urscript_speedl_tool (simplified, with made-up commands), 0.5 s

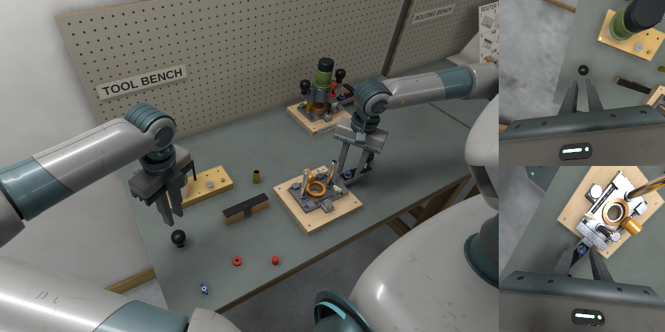R 299 699 665, 0 100 0, -86 0 51, 39. L -174 614 442, -1 100 0, 56 1 83, 20. Base. Camera 761, 0 71 70, 100 0 0

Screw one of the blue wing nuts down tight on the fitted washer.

right: speedl(in_tool([0.000, 0.000, 0.000, 0.01, 0.01, -2.09]), a=5)
right: rq_move(177)
left: speedl(in_tool([0.000, 0.000, 0.000, 0.00, 0.00, 0.00]), a=5)
left: rq_move(215)
set_base([0.000, 0.000, 0.000])
